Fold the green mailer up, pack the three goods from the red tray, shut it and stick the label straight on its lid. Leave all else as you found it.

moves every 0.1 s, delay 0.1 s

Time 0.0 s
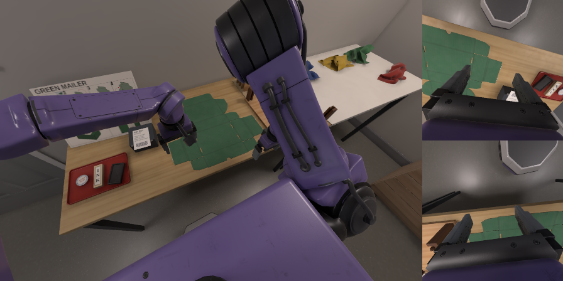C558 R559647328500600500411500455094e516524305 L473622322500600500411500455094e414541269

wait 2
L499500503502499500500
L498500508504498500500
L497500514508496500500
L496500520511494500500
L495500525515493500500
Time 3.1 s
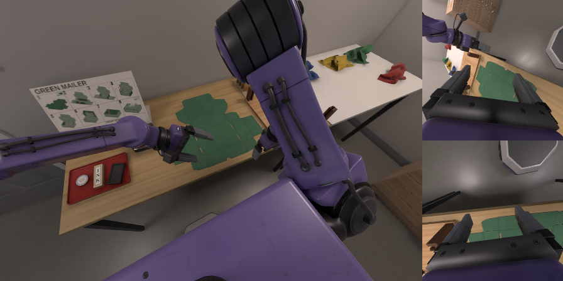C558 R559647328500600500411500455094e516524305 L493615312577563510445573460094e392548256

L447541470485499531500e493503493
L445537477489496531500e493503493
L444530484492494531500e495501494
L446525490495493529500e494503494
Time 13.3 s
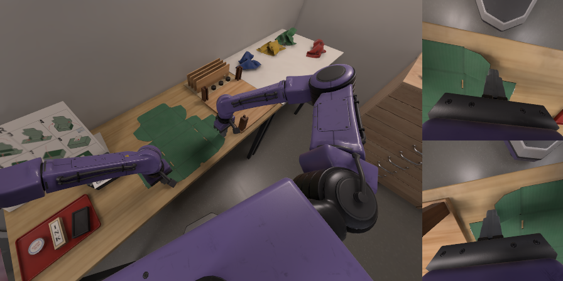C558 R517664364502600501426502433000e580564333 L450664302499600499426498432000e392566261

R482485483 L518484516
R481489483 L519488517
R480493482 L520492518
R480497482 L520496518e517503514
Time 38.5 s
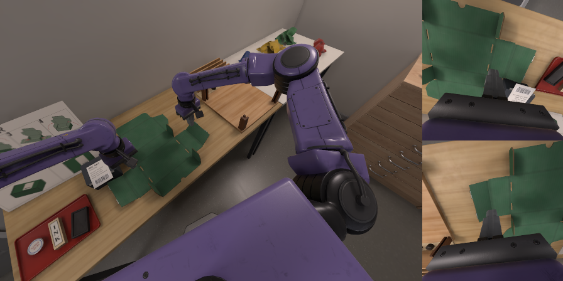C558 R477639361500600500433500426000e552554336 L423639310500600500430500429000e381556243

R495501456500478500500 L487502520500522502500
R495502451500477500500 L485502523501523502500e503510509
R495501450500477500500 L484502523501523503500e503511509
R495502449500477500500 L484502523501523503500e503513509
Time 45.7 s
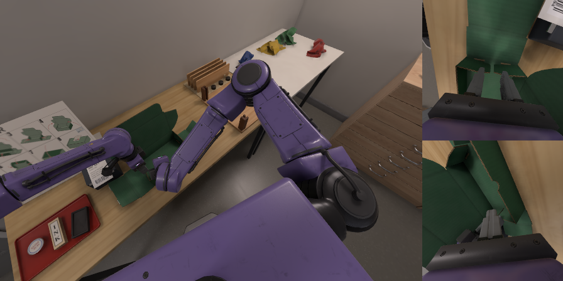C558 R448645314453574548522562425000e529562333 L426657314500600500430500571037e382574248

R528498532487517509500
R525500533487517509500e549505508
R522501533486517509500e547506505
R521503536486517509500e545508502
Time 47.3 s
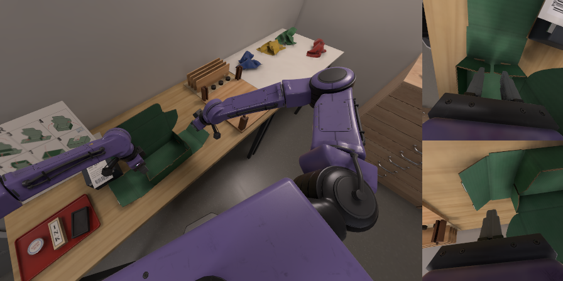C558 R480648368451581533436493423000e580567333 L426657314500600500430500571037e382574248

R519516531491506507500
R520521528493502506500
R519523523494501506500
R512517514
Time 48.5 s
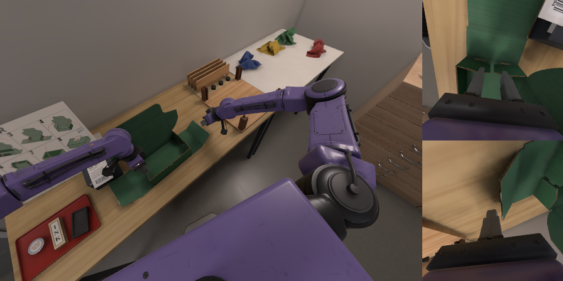C558 R488665381443579524432472432000e581574333 L426657314500600500430500571037e382574248

R483502484495500506500
R483493482493500508500
R481485482493500508500e505503498
R480479481493500506500e504498499
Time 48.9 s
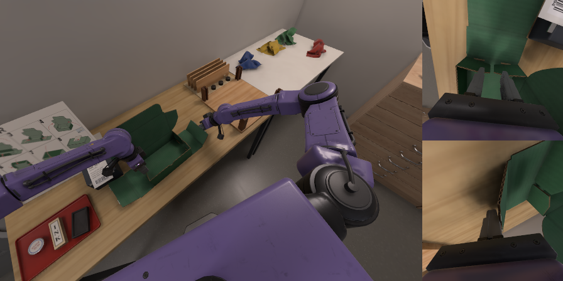C558 R483667376438576519435463434000e578577334 L426657314500600500430500571037e382574248

R479475479493500507500e506497498
R479475479491500508516
R480479481490500510500
R481486482490499510526
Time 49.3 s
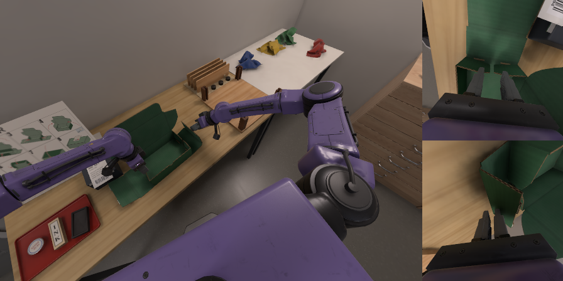C558 R476658369432572513438452438016e580577333 L426657314500600501430499571038e382574248

R482492483491499509500
R483496484493500507500
R488499489495500505500
hold
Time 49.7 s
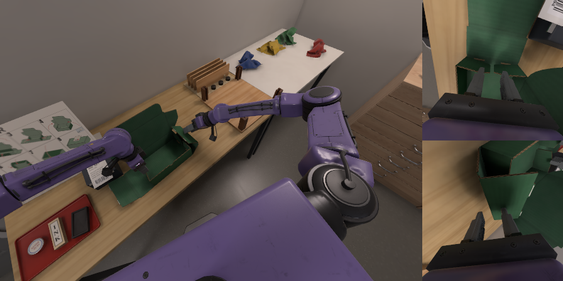C558 R470655363424565506444440443038e581580332 L426657314500600500430500571037e382574248

hold
R499502500
hold
R498502499501500499508
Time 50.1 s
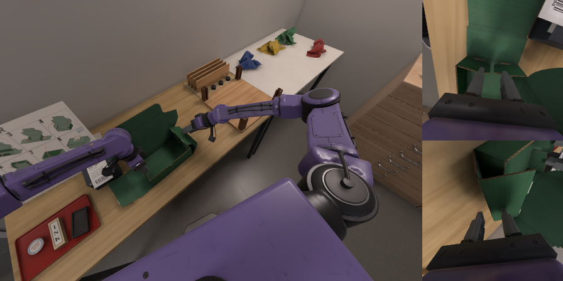C558 R469654362423564504445438444038e581581332 L426657314500600500430500571037e382574248

R490502491
R481501483502500497508
R478502479503500496500e470467513
R482502482505499494500e466464512
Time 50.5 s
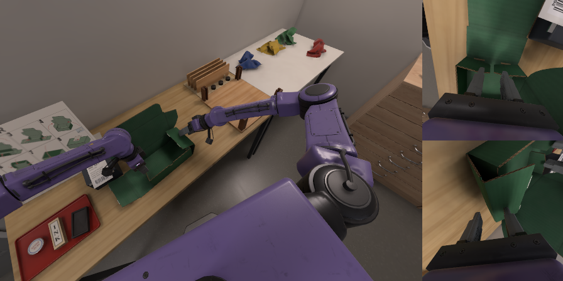C558 R465654359424565506444439444048e578579333 L425657314500600500430500571037e381574248

R486502485506499493500e474476507 Le500503499
R488503486507499492500
R490506490509500490500
R493510495512501488497
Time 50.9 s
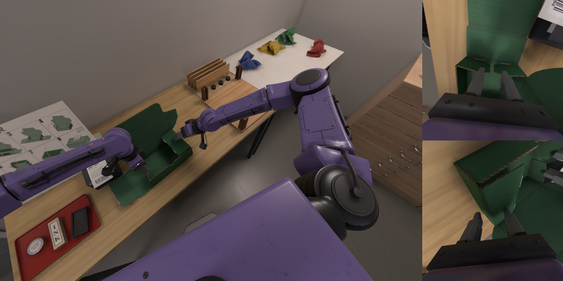C558 R461655353429570510440448439048e569570337 L426657314500600501430499571037e382574248

R496513499515501485500
R498515501516501484492
R499516502517500484500
R500517502516500484490
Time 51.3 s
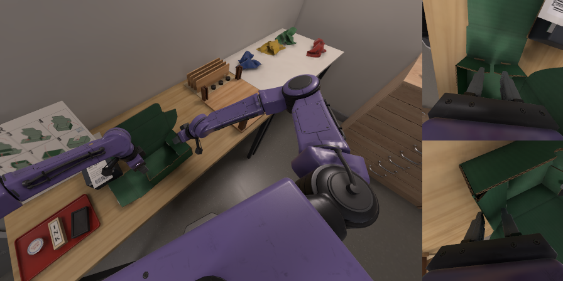C558 R460658352442578523433470432038e566575337 L425657314500600501430499571037e382574248

R503517505516500484484
R504518505514500485490
R505523506512500487490
R506527507509500490490
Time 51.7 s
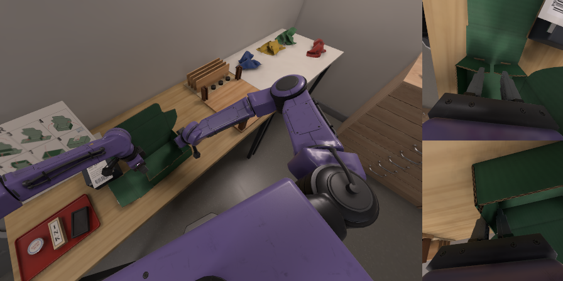C557 R461662354456581538430496429018e558575339 L425657314499600501430499571037e382574249

R504525505505501493492
R503519504501501496493
R503518503500501497493 L499506501
R502517503500500498493
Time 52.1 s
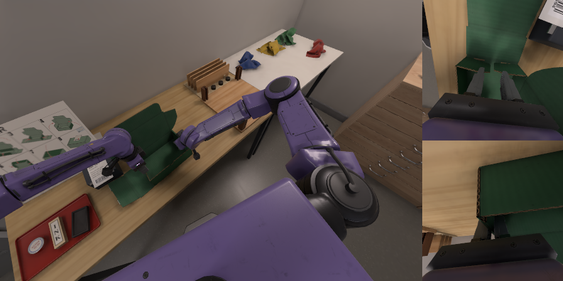C557 R461665355460581544430504429013e553577339 L425657315500600501430499571037e381574249

R502517503500500498494
hold
R503520503
R503522503500501497509 L499503501
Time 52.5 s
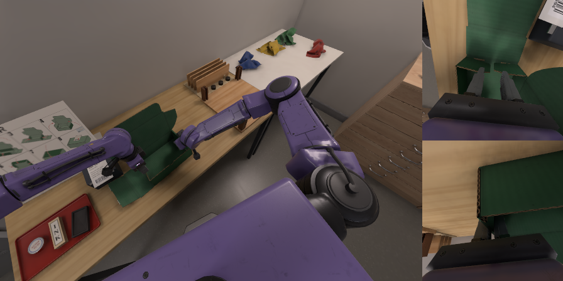C557 R461665355460581543430503429012e554576339 L425657315500600501430499571037e381574249

L500494500
R501513503 L500486499499498500463
R500514503 L499482498501495499500
R500517503 L497485497503491499500
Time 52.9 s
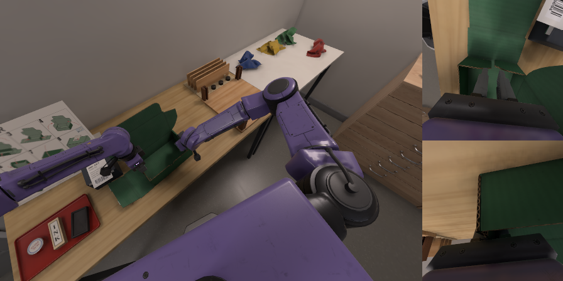C558 R462668354462582543430504429014e553577338 L426654313500600500429500570007e381573248

L494493498506487498500
L493498499507483497500e489500481
R500515503 L492500499508480497500e488502479
L492500497508479497500
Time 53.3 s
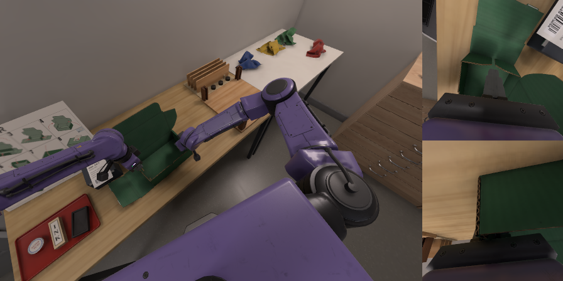C557 R462669355462582542430504429015e552578339 L424651312502600507419497558000e378570244

L491500496509479497500
R500513503502500500500 L490500495509479497500
L489500496509480496500
L490500496509480496500
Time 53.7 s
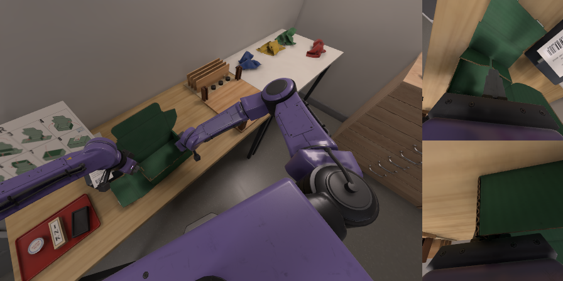C557 R462669355462582542430504429014e552578339 L422650310501598519406495535000e375571236

Re498508499 L490500496509479497500e493505477
L490501495509479497500
L489501495508479497500
L489501495508480497500
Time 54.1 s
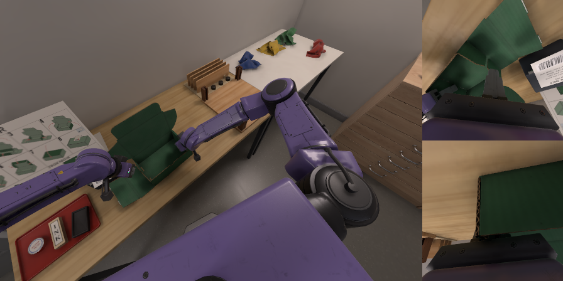C557 R462669355462582542430504429014e552578339 L418650308499595530401496510000e373572228

L489500496508480497500
L489500495509479497500
L489500495509479497500
L489500495509479497500
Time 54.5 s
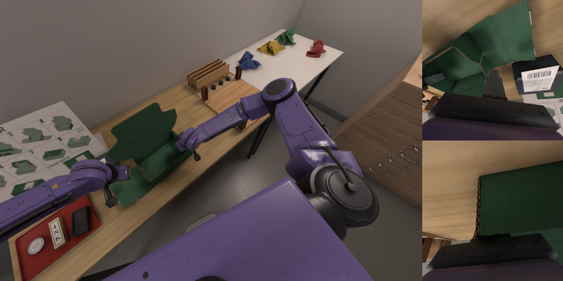C557 R462669355462582542430504429014e552578339 L415649305494592539401500485000e371573221

L489500495509480497500
L489500495509479497500
L489500494509479497500
L488500495509479497500
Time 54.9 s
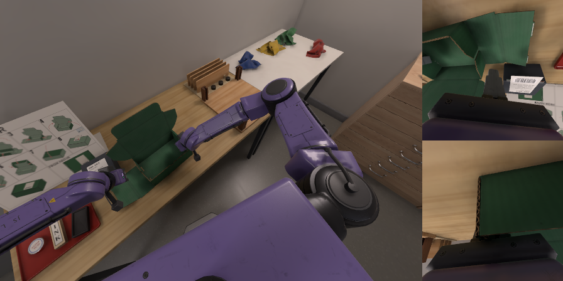C557 R462669355462582542430504429014e552578339 L411649303486587547408506461000e371574215

L488500494509480497500
L488500494509480496500
L488500494508479497500
L489500495508481497500
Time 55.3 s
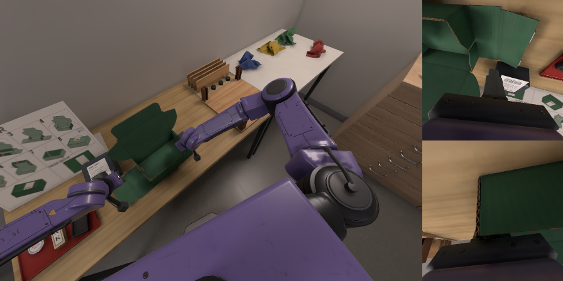C557 R462669355462583542430504429014e552578339 L408648300477583552421515441000e371576210

L492501497505487498500
hold
hold
hold
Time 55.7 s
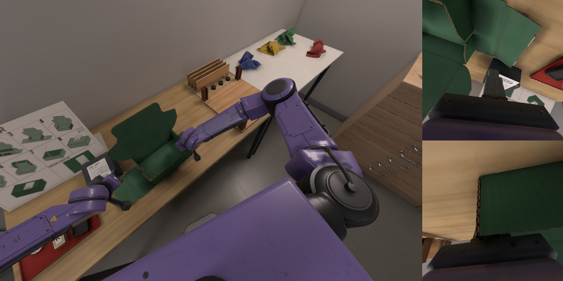C557 R462669355462583542430504429014e552578339 L405648298471580553431521431000e371576208

L500501502
R500513503502500500490
R500509503 L499503502
R499503503 L497507501500500499500
R499500503 L496511499e501507494
L496512497501499499500e501507493
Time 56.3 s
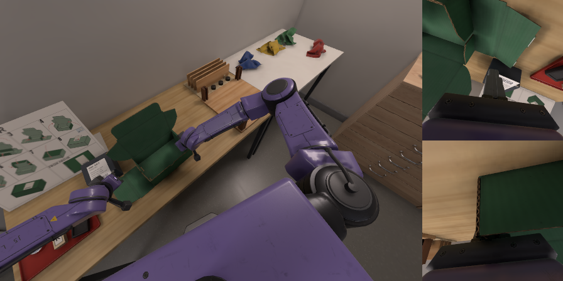C558 R462669354462583541430503429013e552578338 L405648298472580553431521431000e371576208

R503500506503500499500 L497511496502500499500
R507500509 L497511496502500499500
R513501514e511501500 L497512497501500499500
R517502519 L497511498501500499500
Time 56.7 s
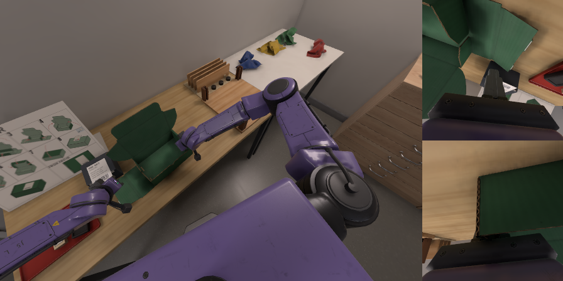C558 R462669355461582541430503428013e554577338 L405652296473580554431523431000e372579205

R519502521 L497511498501500499500
R519502521 L497511497501500499500
R515501517 L498512496501500499500
R511501513503500498508 L497512496501499498500
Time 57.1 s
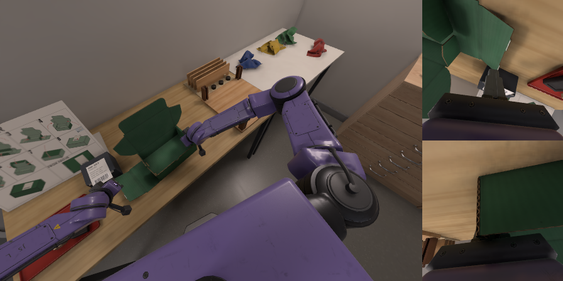C558 R468668360461582541430502428013e559576338 L403655295473579555432525431000e372579203

R507502509 L497511497
R505504505 L496511497501500499500
L498509497501500499500
R502504502
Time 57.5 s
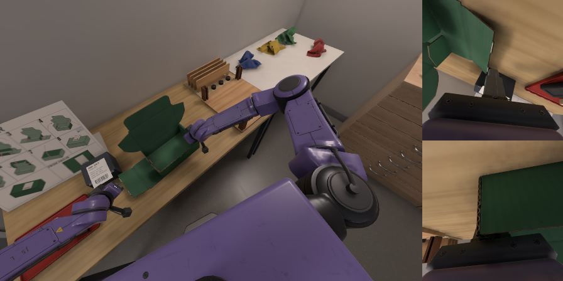C558 R470668364462582542430504428014e560575338 L402659294474579555433527431000e372580203

hold
hold
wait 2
L500500502
hold
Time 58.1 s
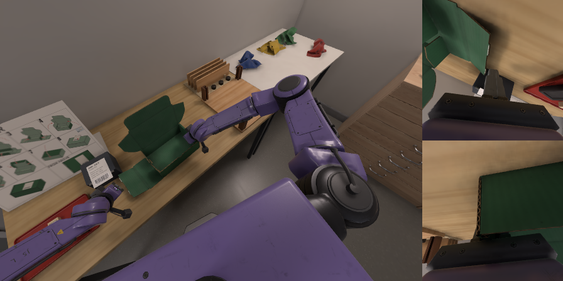C558 R471669364462583542430504428014e560575338 L402661294475579556433527431000e372580202

hold
hold
L500515504
L501528507
L506528511501500499500
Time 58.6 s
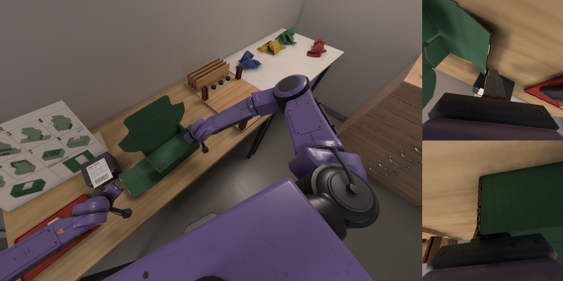C558 R470668364462582542430504428014e560575338 L402661294475579556433528431000e372580203

L512515515503500497500
L518500519506500494500
L521490521508500492500
L526482525508501492500
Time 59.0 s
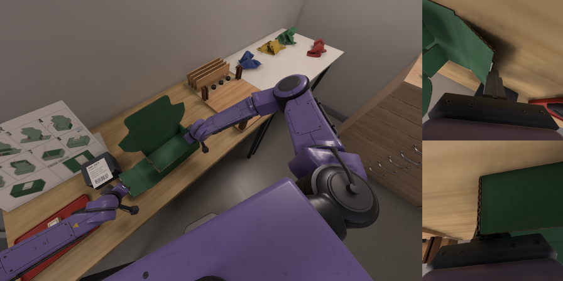C558 R471669364463583542430504429014e561575338 L405668299477578558434531432000e372584210

L529477527507501493500
L528476528507501492500
L525478525508500491516
L522481522510501490500
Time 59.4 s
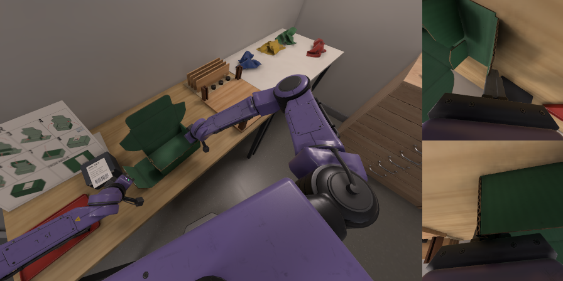C558 R471669365463583542430504429014e560575338 L412661307483574565437543435000e372584214

L518484519511500490526
L517491517509500491500
L515495516508500493500
L511499512
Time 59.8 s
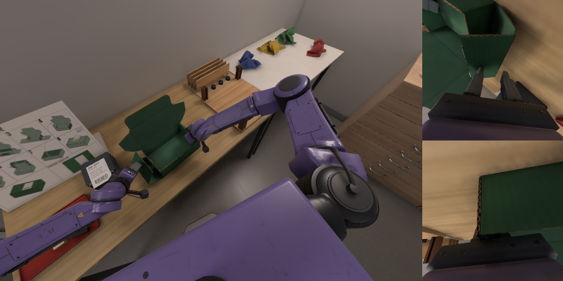C558 R471669364462583542430504428014e560575338 L420655313491568573443557441038e372585216

hold
L502500502501501499500
hold
hold
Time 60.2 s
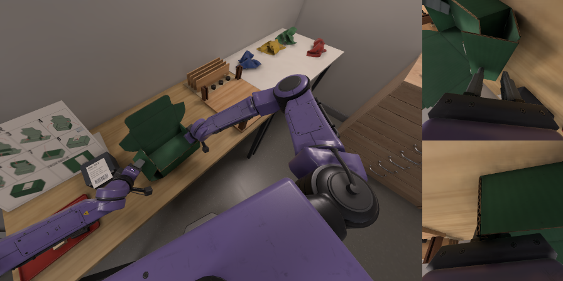C558 R471669364462583542430504428014e560575338 L422654316494564576445561444038e373586218

hold
L499505501500504493514
L498509501500508487500
L498511502502510482500e500502480
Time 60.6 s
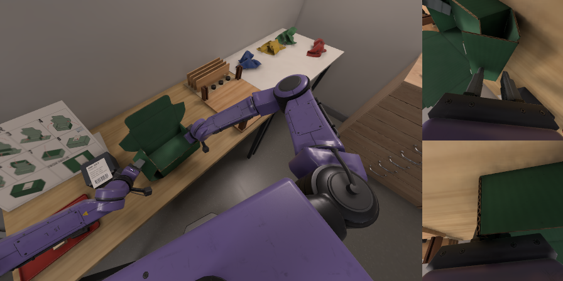C558 R471669364462583541430504428014e560575338 L423654316496564576445563445040e373586217

L501508504504509483494e502513477
L505504507505506487500e504518484
L507499509e504516494
L510495512500499501500e503510509
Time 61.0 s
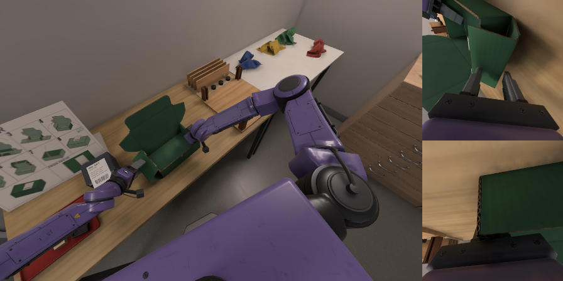C558 R471669364462583541430504428014e560575338 L423657317517560578453574453046e373589210

L513494514496497508500e503508521
L515494515493495514500
L516494516492494518500
L516496516492493520500
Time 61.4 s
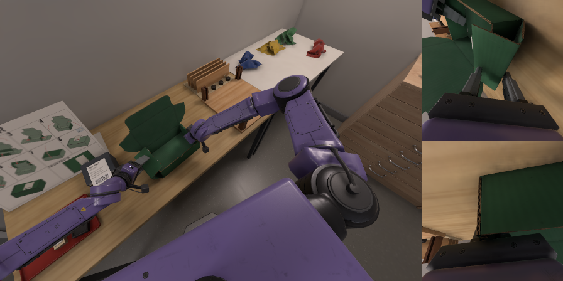C558 R471669364462583542430504428014e560575338 L427656321512563577450571450047e374592216

L515498514492493520500
L511499510494495515500
hold
hold
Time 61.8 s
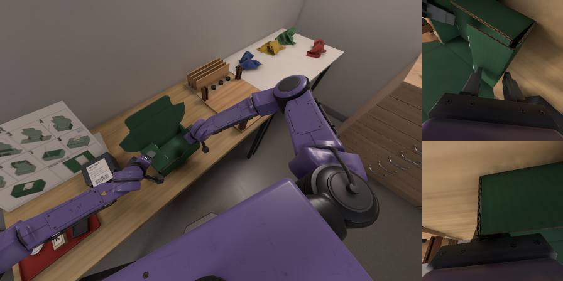C558 R471669364462583541430504428014e560575338 L432655326491570571440553440047e378595230

hold
hold
hold
hold
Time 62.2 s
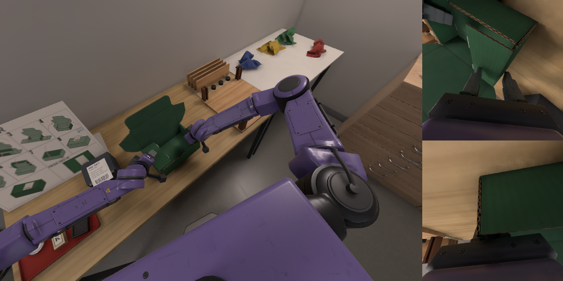C558 R471669364462583541430504428014e560575338 L432654326489570570440551439046e379596232

L501505501495500505500
L502509502490500510500
L502514503486500514500
L501516503484500515491
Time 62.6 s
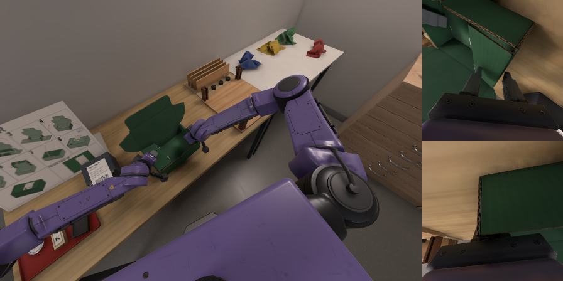C558 R471669364462583541430504428014e560575338 L433656327484574566436543436046e380596235

L500518502484500516500
L500517501484500515490
L498519499484500515490e520507526
L497519497485500513490
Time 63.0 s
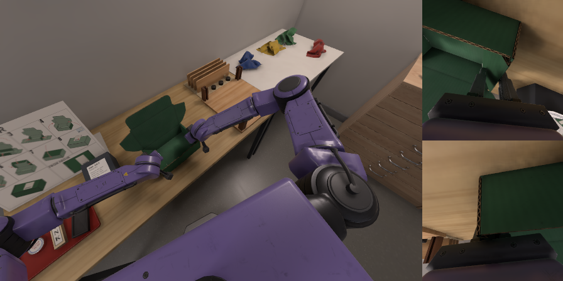C558 R471669365462583542430504429014e560576338 L432661327468580550431517430029e386596246

L495522495487500512490
L495526494490500509490
L495523496493500505490
L497517499496499502484
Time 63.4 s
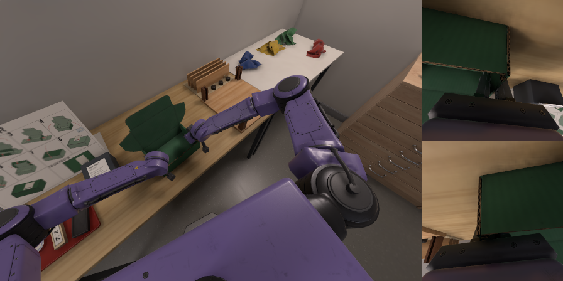C557 R471669365462583542430504429014e560576338 L430666325457581540429497429015e391598253

hold
L498511501
hold
hold
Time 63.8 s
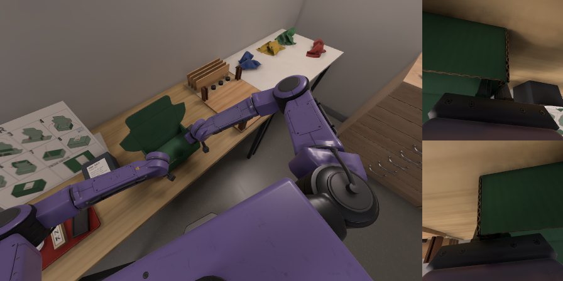C557 R471669365462583542430504429014e560576338 L430666325457582539429497429013e391598253

L498513501
L498515501498499502509
L498516501
L498515501
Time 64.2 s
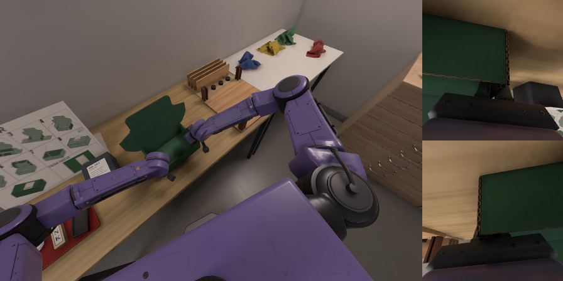C557 R471669365462583542430504428014e560576339 L430668325457582538430496429015e391598253

L499513501499500501506
L499516501
L499517501
hold
